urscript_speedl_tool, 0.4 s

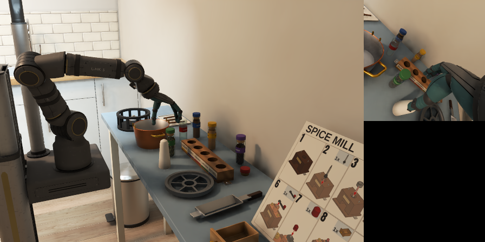R -62 385 1175, 0 100 1, 95 0 32, 74, tips 12 -4 105, 18 83 105, 3 82 105. Base. Camera 547, 0 31 95, 100 1 0

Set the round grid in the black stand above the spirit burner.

speedl(in_tool([-0.216, 0.014, 0.074, 0.00, 0.00, -0.12]), a=5)
rq_move(20)
set_thumb([0.000, 0.000, 0.000])
set_index([0.000, 0.000, 0.000])
set_middle([0.000, 0.000, 0.000])
set_base([0.000, 0.000, 0.000])
